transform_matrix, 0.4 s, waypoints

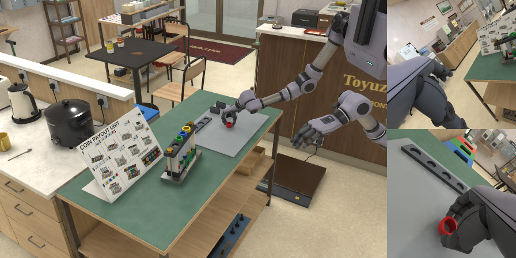R 532 -433 36, 0 0 -100, 69 -72 0, 31, tips 15 23 124, 23 70 125, 5 68 125, -11 40 62, -27 38 56. L 470 294 367, 34 -3 -94, -94 -3 -33, 96, tips 15 12 123, 26 -105 124, 5 -106 125, -16 -106 122, -40 -102 103. Base. Camera 1103 1242 1116, -17 -83 -53, -97 22 -3
right matrix: 0.724 0.690 -0.004 0.532 0.690 -0.724 -0.003 -0.433 -0.005 0.000 -1.000 0.036; gripper: 0.031; thumb: 0.015 0.023 0.124; index: 0.023 0.070 0.125; middle: 0.005 0.068 0.125; ring: -0.011 0.040 0.062; little: -0.027 0.038 0.056
left matrix: 0.013 -0.942 0.335 0.470 -0.999 -0.026 -0.034 0.294 0.041 -0.335 -0.941 0.367; gripper: 0.096; thumb: 0.015 0.012 0.123; index: 0.026 -0.105 0.124; middle: 0.005 -0.106 0.125; ring: -0.016 -0.106 0.122; little: -0.040 -0.102 0.103
base: 0.000 0.000 0.000

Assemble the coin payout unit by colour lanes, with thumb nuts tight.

right matrix: 0.730 0.684 -0.001 0.537 0.684 -0.730 -0.005 -0.433 -0.004 0.002 -1.000 0.106; gripper: 0.016; thumb: 0.016 0.037 0.121; index: 0.022 0.062 0.123; middle: 0.005 0.063 0.124; ring: -0.011 0.041 0.057; little: -0.027 0.039 0.053
left matrix: 0.013 -0.942 0.335 0.470 -0.999 -0.026 -0.034 0.293 0.041 -0.335 -0.941 0.367
